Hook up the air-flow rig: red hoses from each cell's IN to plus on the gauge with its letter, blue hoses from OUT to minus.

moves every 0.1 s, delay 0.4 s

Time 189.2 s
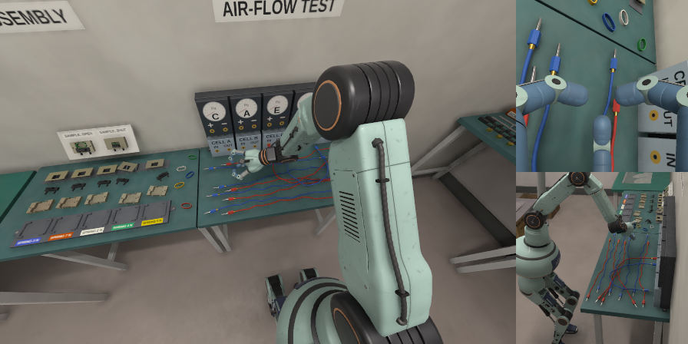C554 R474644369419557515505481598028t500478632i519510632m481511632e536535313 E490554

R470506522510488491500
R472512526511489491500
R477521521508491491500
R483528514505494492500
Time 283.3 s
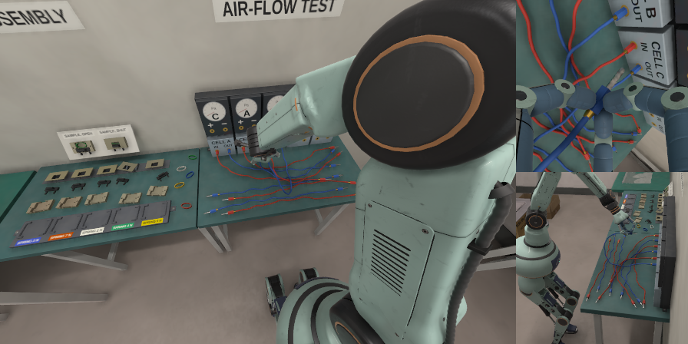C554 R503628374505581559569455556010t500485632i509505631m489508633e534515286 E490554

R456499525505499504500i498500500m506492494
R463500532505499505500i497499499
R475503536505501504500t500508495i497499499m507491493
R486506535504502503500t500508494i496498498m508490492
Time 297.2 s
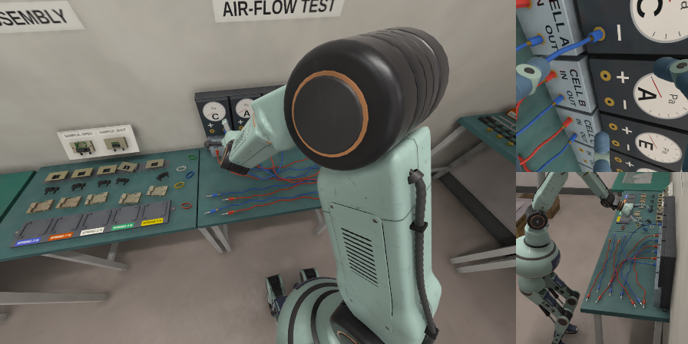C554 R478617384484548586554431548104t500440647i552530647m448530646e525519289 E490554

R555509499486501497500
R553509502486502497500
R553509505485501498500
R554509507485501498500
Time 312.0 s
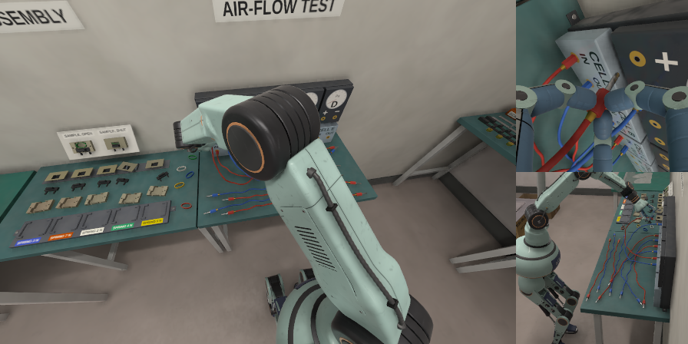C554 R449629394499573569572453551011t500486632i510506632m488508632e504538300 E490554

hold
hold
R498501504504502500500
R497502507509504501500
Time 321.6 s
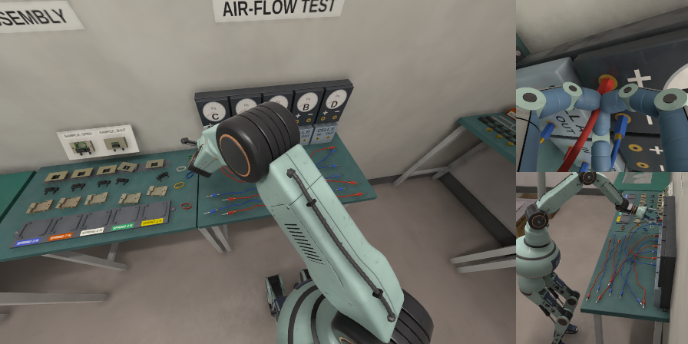C554 R448630402490534594574439530002t500491635i505503632m490505634e500546304 E490554

Rt500495500m493504500
Rt500499499i502501500
R500500500t500501500m497502500
Rm498501501
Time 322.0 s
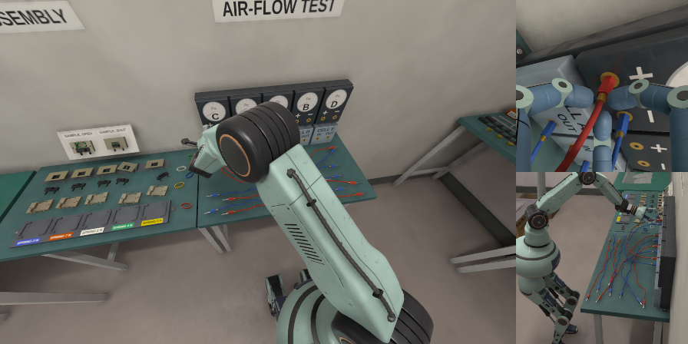C554 R449630402490534593574439530020t500481633i515509632m485509632e500546304 E490554

hold
R500499499m500500501
R501497497
R501490495m501499500
R501482493500499501500m501499500
R503474489500499502500m502499500
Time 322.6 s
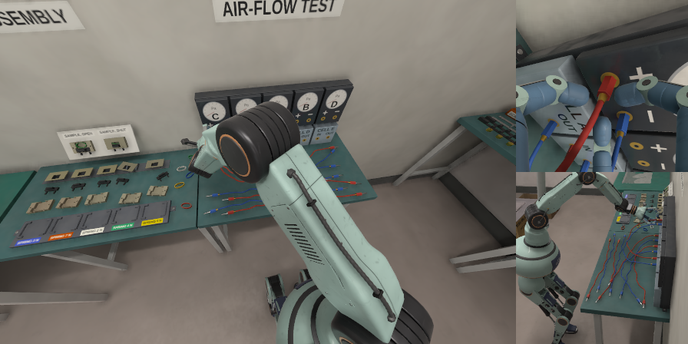C554 R448630402490534593574439530028t500478633i518511633m479512633e500546304 E490554

R505468482500500502500
R513475474498501501500
R525489465494503499500
R534500462492504498500
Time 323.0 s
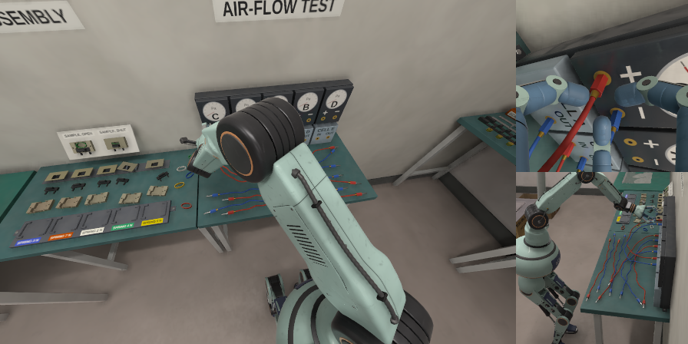C554 R449626400489534593574440531028t500479633i518511633m480512633e502543302 E490554

R538505463491505497500
R542508469491508497500
R546509476491510498500
R548510485492512499500
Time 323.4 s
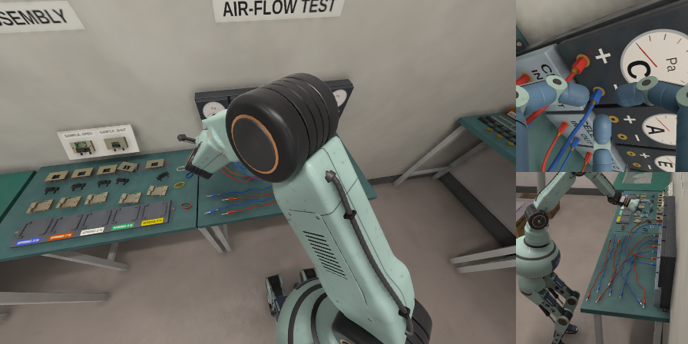C554 R455617389490537592575442532027t500479633i518511633m481511633e508530294 E490554

R551511491492515499500
R553512496492517500500
R551511500493517501500
R550511503494518501500
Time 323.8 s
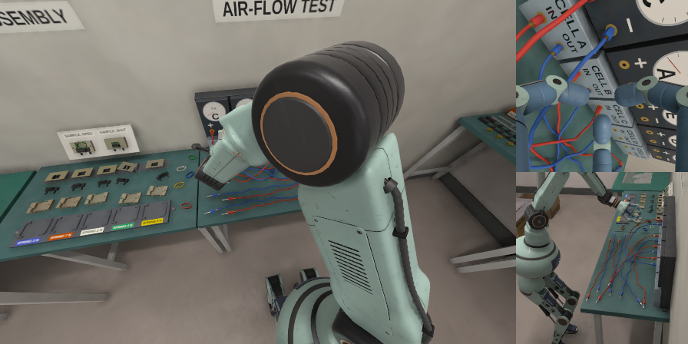C554 R473620375500549587576444532027t500479633i518511633m481511633e516522288 E490554

R549511505495519501500
R546511506495518502500
R545510507496518502500
R544510507496519502500
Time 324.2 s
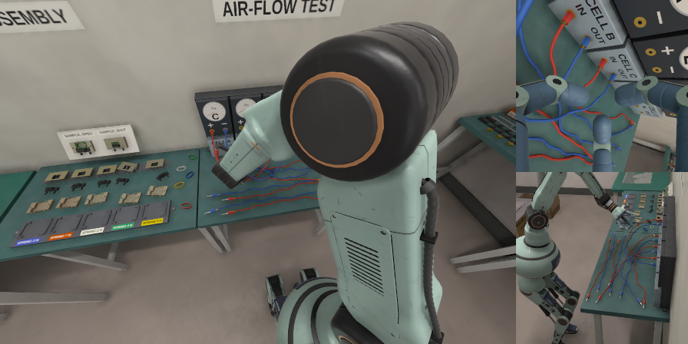C554 R495624373518558580583447520027t500479633i518511633m481511633e522519287 E490554

R542510508497518503500
R541509509498518504500
R543509509498519504500
R543509509498518503500
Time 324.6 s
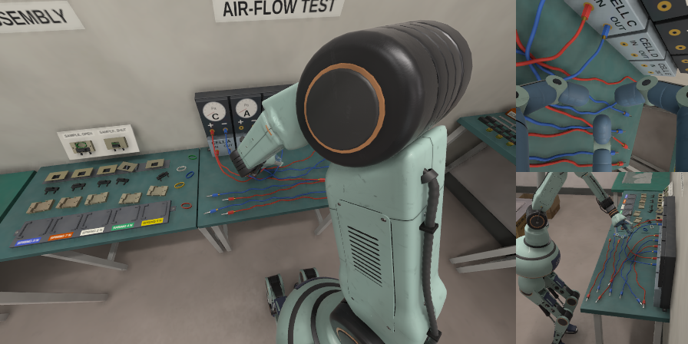C554 R516629375536564568587451500027t500479633i518511633m481511633e526520291 E490554

R542509509499518503500
R542509509500518504500
R543509509500518504500
R544510510501518504500
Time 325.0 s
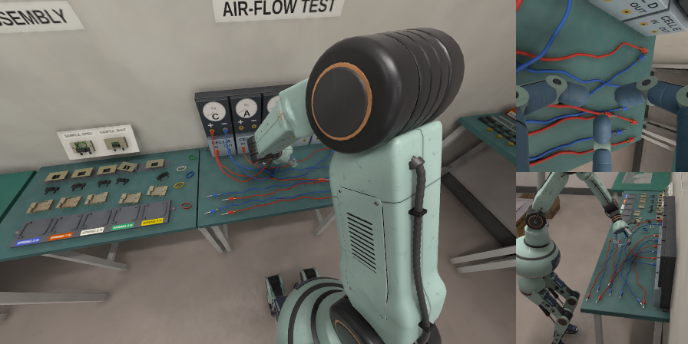C554 R535634378549569553587455478027t500479633i518511633m481511633e530523297 E490554

R546510511501518504500
R546510512502518505500
R548510514503518505500
R548513516503517504500
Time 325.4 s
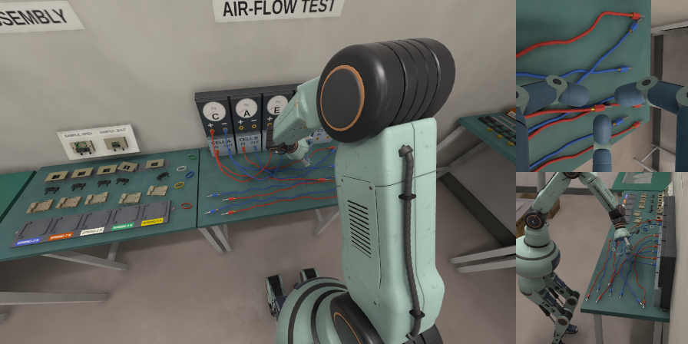C554 R554638382557573538580460456027t500479633i518511633m481511633e535526304 E490554

R546516518504515503500
R537521516503512503500
R526528511501509503500
R515528506499506502500
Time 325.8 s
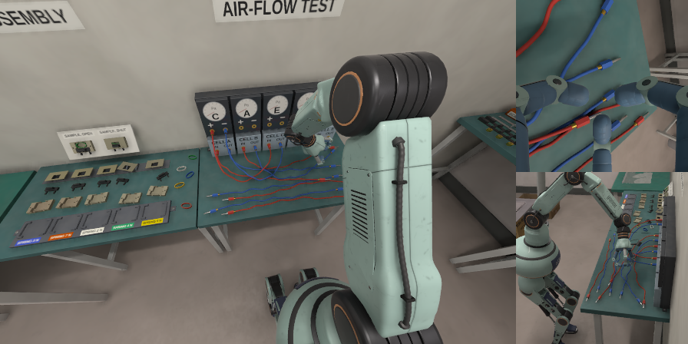C554 R574642387560576524568467435027t500479633i518511633m481511633e543532312 E490554

R508525503498503500500
R503516501
R500507500
hold
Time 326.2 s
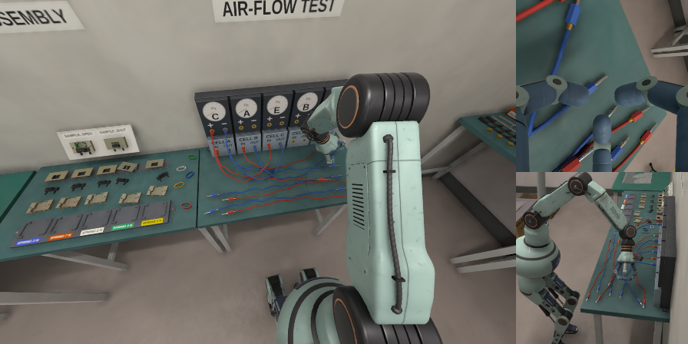C554 R591651393560579515556472422027t500479633i518511633m481511633e551543321 E490554

hold
R500500499t500501500i499499500m501499500
R502504495500501501500t500501499i498499499m503498498
R505508492500502501500t500503498i495497497m505497497
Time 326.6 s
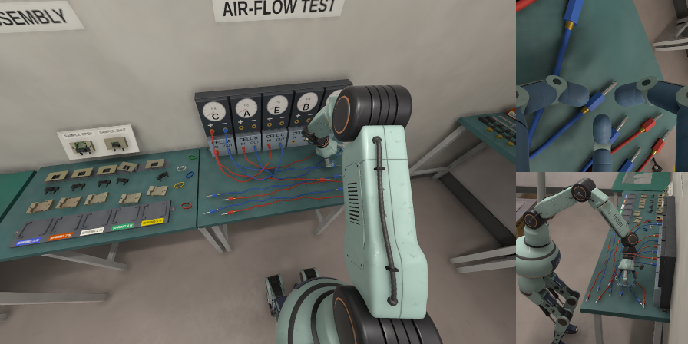C554 R593659394560579512554471421027t500479633i518511633m481511633e552549325 E490554

R506512490501503500500t500501499i499499499m502499499
R506514491501504500500t500502499i497498498m503498498
R504514494t500499501i500500501m500500501
R502513497t500502500i497499499m502499499
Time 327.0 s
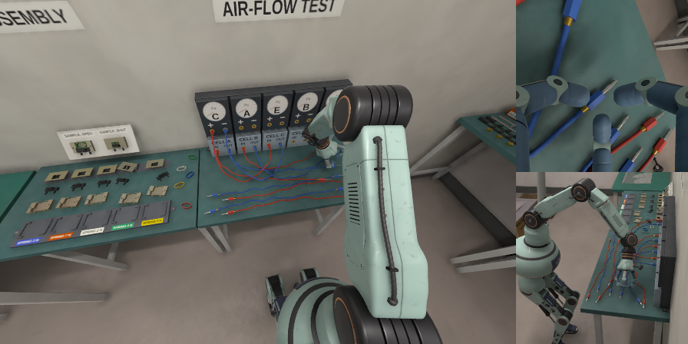C554 R594660393560579511553471420024t500479632i517510632m483510632e552548325 E490554

R501512498499500500500t500500501i502501502m498501502
R500510500t500500501
R500506500
R500503500m498501501
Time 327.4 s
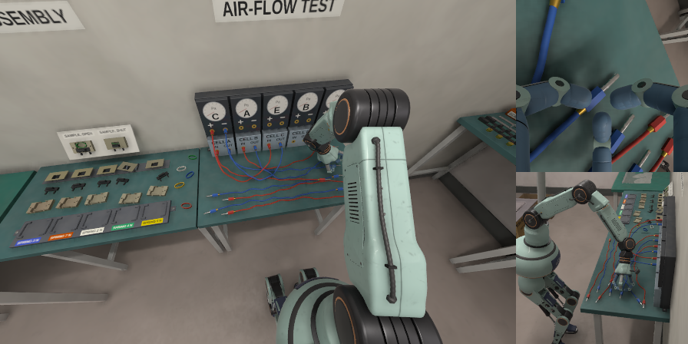C554 R596666390560579510550472418019t500481631i515508631m485508631e553551326 E490554

Rt500504501i496498500m503498500
hold
Rt500504501m503497501
Rt500504500i496498500m503497500
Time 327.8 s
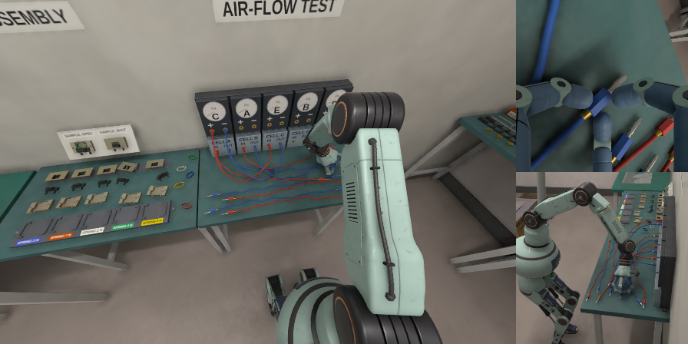C554 R596669389560580509550472418020t500482632i516509632m485509632e554553327 E490554

Rt500499500i496498500m499499500
hold
Ri496498500
Rt500502499i499499499m502498499
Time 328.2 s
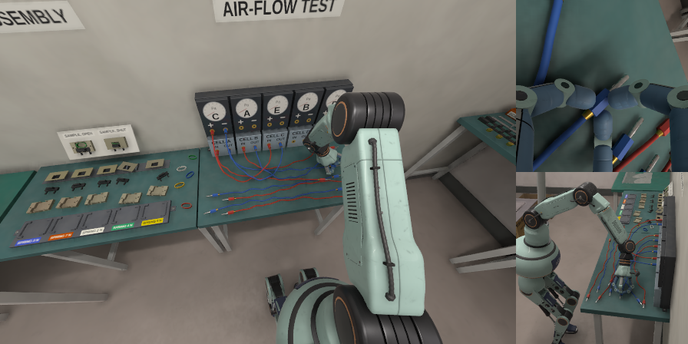C554 R596669390560580509550472418014t500485633i513507632m487508633e554553327 E490554

Rt500504498i496498497m505497497
Rt500505498
hold
hold
hold
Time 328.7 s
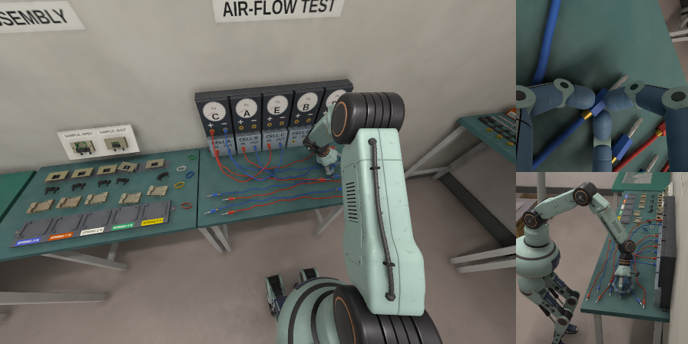C554 R596669389560580509550472418012t500484632i510505632m487508632e554553327 E490554

hold
R501501500
R501498500
R501493500
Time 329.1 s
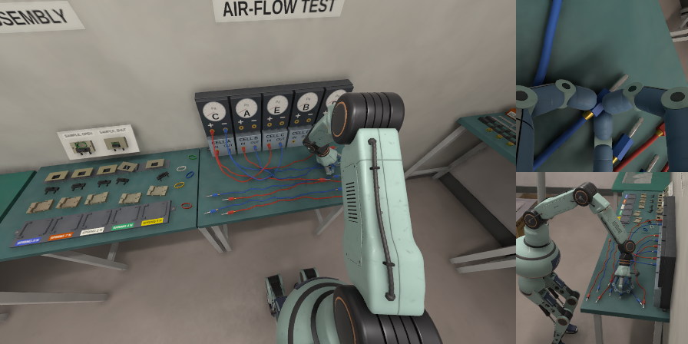C554 R596669389560580509550472418010t500486632i508505630m488509632e554553327 E490554

R500488500t500503499i499500501m504496498
R500489499t500502499i500500501m503497498
hold
R500499500
hold
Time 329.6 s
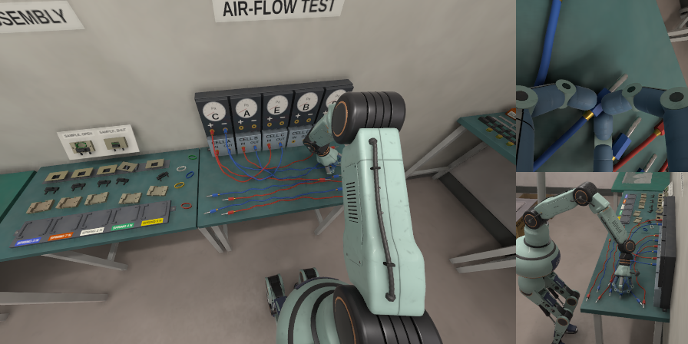C554 R596668389560580509550472418009t500486632i507504630m488509632e554552327 E490554

hold
hold
R495491499500499500500t500504497i498499499m506495496
R488483496501497500500t500505497i497498498m507495495
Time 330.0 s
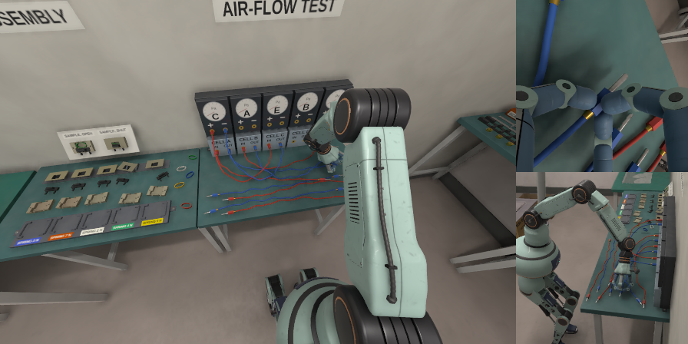C554 R596665389560580509550472418009t500486633i507504630m488509633e553550326 E490554

R482480485500494499500
R479483472498490498500
R481492460495488498500t500505496
R482500451493486498500i499500500m507494494
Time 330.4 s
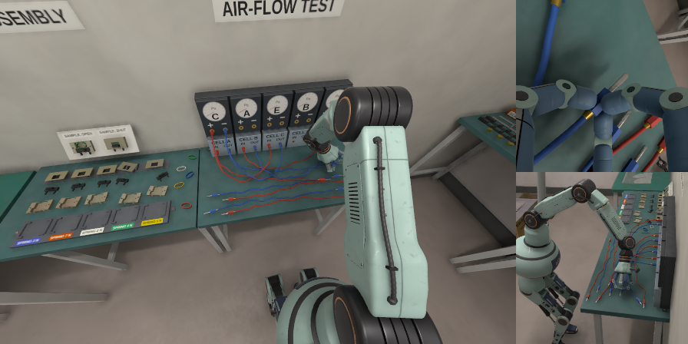C554 R594662389560579510551472419009t500486633i507504630m488509633e553549325 E490554

R480505450492485498500t500506496
R477505452492484499500i500500501
R475504456493483501500
R474502460495482502500m507493494
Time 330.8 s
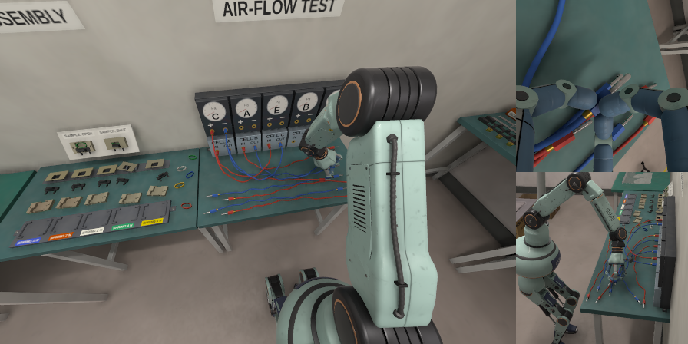C554 R586657376560578516562467429007t500486633i505503628m488509633e549538317 E490554

R472501464496482504500t500506495i499499501m508493493
R471500469496483505500t500506496i500500502m507493494
R469499471496483505500t500506495i499500501m508493493
R468497473497482506500t500507495i499499501m510492492
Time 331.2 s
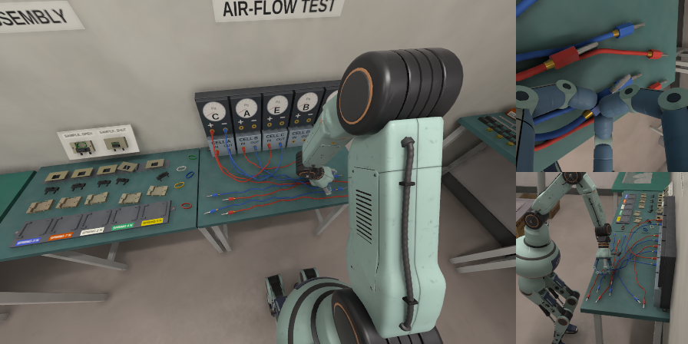C554 R575659355556580523577460450007t500486633i505503628m488509633e544530309 E490554

R467496479498482507500m509493493
R465494486499483508500m510492491
R462490499502484508500t500508494i498499500
R460486509504484509500
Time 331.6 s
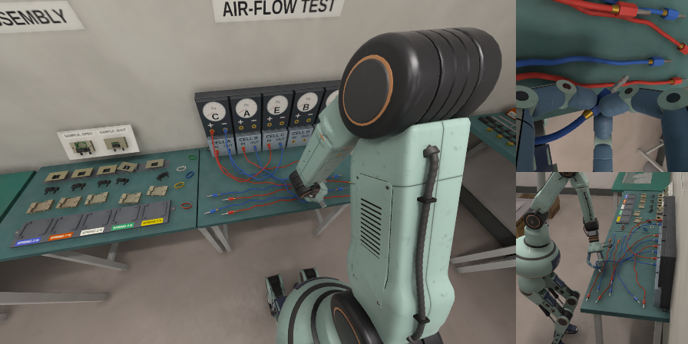C554 R562659342543584532590464475007t500486633i505503629m488508633e540523301 E490554

R457484512504484509500m510491491
R456482509504484509500
R457480506504484509500i500500501
R459477505505484509500
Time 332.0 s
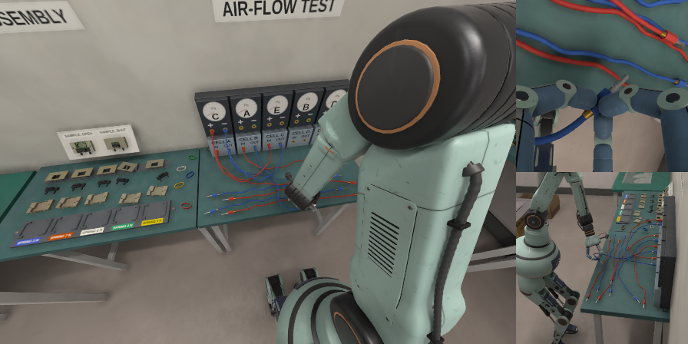C554 R545655338525587542596474498007t500486633i505503628m488508633e538517292 E490554

R464469505506484508500
R469463505506484508500
R480466507504485506500i501500503
R490473511503487503500
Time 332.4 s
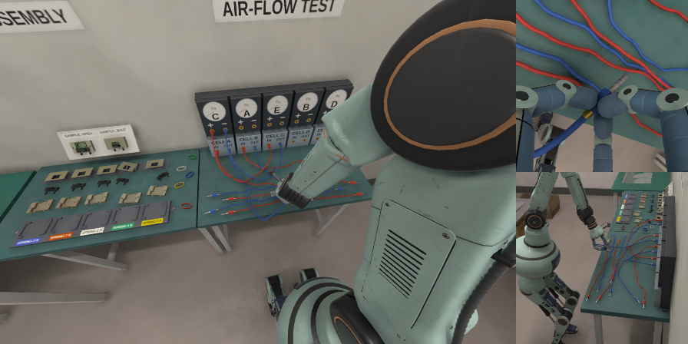C554 R526647342503586550597485520006t500486633i504503628m488508633e539513284 E490554

R490480527503489501500t500507494i502501504m508491491
R486485542503492500500t500506495i504502504m507492492
R483490551504494499500
R483494553504494498500
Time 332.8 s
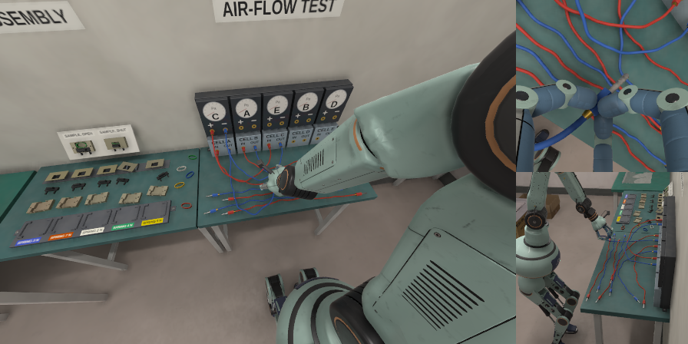C554 R515633344484582555591491540007t500486633i504503628m488508633e544507272 E490554

R484497552504495498500t500507495i501501503m508491492
R484498552505496498500t500508494i498499501m509491491
R485500552505498499500i497498499
R486502551505500501500i496497498m510490491
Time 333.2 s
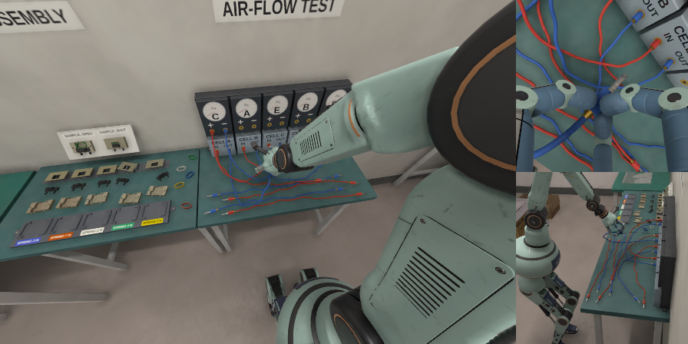C554 R509627362478580556586488550008t500486633i507504629m488508633e543509275 E490554

R488504547505501502500
R490506540505501502500
R493506531
R496505522503500501500
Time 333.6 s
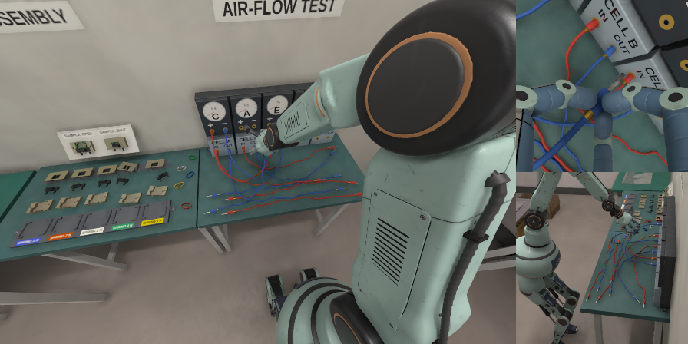C554 R503627385478577560583483553009t500486633i508504631m488508633e539515289 E490554

R498503512t500507495i498499499m508492492
Rt500506496i500500501m507493493
hold
Rt500506495m507492493
